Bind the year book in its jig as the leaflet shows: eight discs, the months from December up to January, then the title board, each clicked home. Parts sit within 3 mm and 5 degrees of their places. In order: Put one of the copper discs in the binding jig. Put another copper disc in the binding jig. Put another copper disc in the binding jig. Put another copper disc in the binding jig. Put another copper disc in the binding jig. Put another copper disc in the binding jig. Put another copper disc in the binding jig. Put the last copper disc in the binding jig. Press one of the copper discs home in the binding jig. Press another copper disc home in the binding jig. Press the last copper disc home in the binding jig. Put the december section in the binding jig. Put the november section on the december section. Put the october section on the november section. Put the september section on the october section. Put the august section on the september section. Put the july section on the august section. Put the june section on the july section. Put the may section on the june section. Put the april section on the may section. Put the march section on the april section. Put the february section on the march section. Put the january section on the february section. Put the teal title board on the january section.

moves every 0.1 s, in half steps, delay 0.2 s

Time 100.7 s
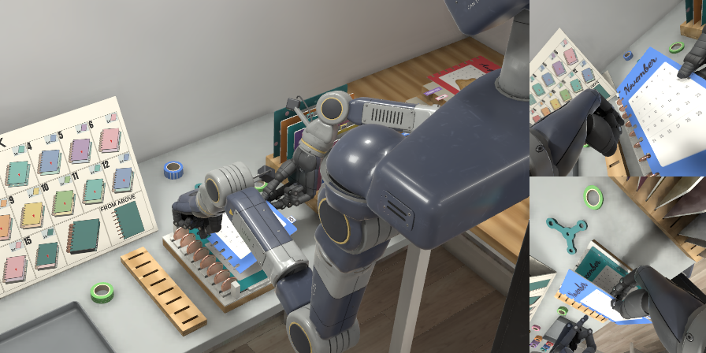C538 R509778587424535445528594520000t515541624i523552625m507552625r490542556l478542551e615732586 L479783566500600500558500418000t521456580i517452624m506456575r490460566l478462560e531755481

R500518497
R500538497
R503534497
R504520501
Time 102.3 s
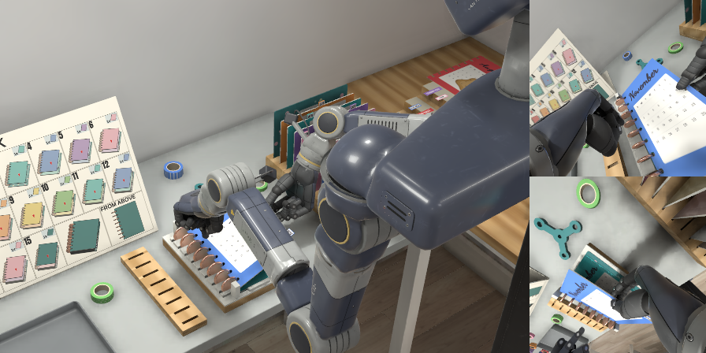C538 R508789588424535445529594521000t515541624i524552625m507552625r490542556l478542551e613733584 L481784568500600500558500419000t521456580i517452624m506456575r490460566l478462560e531755481

R504526501504500495500 L526518516
R506524499503500497500 L521514512
R504514498 L512508507
hold
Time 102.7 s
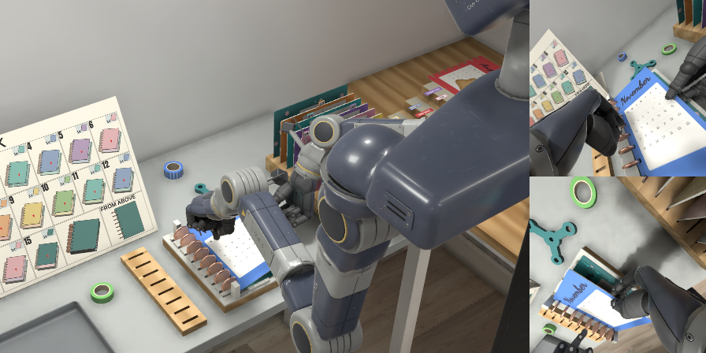C538 R509795588425539446531592523000t515541624i525552625m507553625r490543556l478542551e611734583 L486788571500600500558500419000t521456580i517452624m506456575r490460566l478462560e532756480

R500498497501500498500
hold
R501498498
Rt501514495i498494497m499492496 L501502498
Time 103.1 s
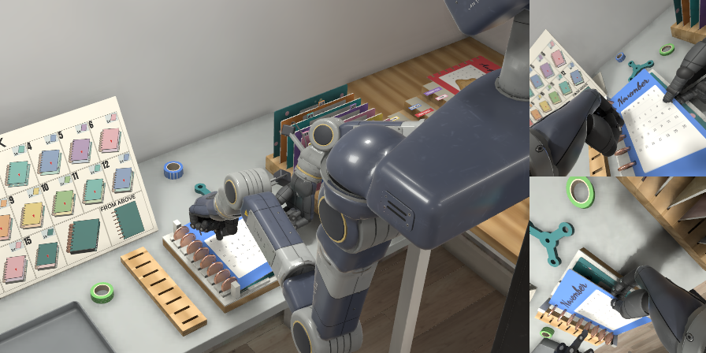C538 R509796588426540446532592523000t514541624i525553625m507553626r490543556l478542551e611734583 L486789572500600500558500419000t521456580i517452624m506456575r490460566l478462560e532755480

Rt500505499i499498500m500497499 L503524500
Rt500499500i500501500m500501500 L504546501
Rt500498500i500502500m500502500 L503542500
R501498498 L503524497
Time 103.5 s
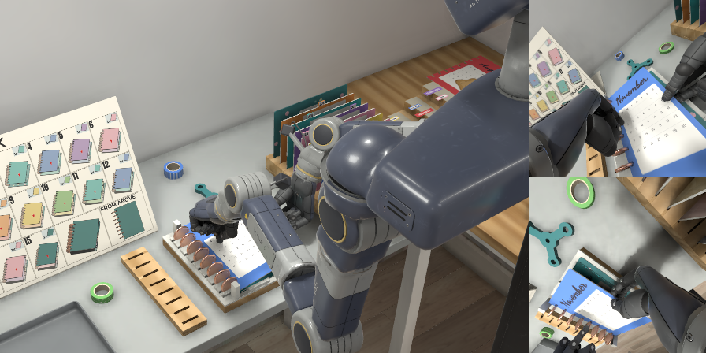C538 R509796588426540446532592523000t514540624i525554626m507554626r490543556l478542551e611734583 L486794572500600500558500419000t521456580i517452624m506456575r490460566l478462560e533756480

R506498502 L503512497
R511498506 L503508497i499497501
R517498511t500501500m500500499 L503508497
R523492516500498500500i500499499 L503512497
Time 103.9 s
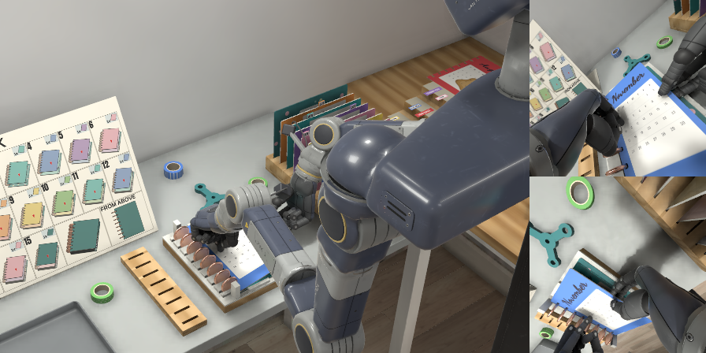C538 R510796589426540446532592523002t514539624i525556626m507556626r490543556l478542551e611734583 L486797572500600501558501419000t521456580i517453624m506456575r490460566l478462560e533756479

R523460516505484494500i500498499e504474527 L501514496i499497501
R517426517513468487500t500499500i500501500m500500499r500499502l500499501e489448542 L500510497i500501500
R515414520520460485500i499501500r500498503l500498503e476438545 Li500498501
R515414523524456483500t500498500m499500500r500497504l501497504e473434543 L503504497i500499500
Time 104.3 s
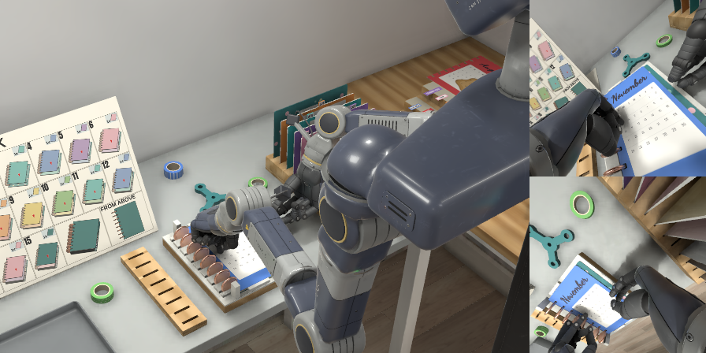C538 R515788593435546440533589531001t514540624i525555625m507556625r490543557l478542551e613729588 L486799572499600501558501419000t521456580i517452624m506456575r490460566l478462560e533756479

R519418531528454484500r500499506l501499505e473430540 L503494497i500499500
R521422538533452485500 L503478497i500501500
R522424539535452485500r500500504l500500503 L500458497i500501500
R524428537538452485500 L497446495i500500501
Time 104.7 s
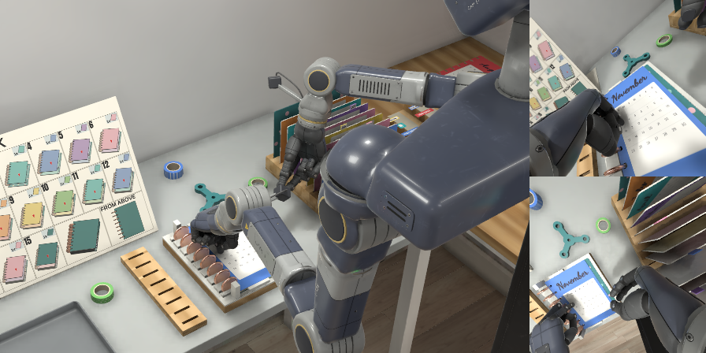C538 R520770600464566434527575560003t514538624i524556625m506556625r490541563l479539557e608714597 L486797572500600500558500419000t521456580i517452624m506456575r490460566l478462560e533756479

R524438543539452488500r500500502l500500502 L492446491
R528450551539452490500 L483450486
R534466563541456500500r500500501e532464518 L469464478
R537482572542458508500e560474518 L460478470
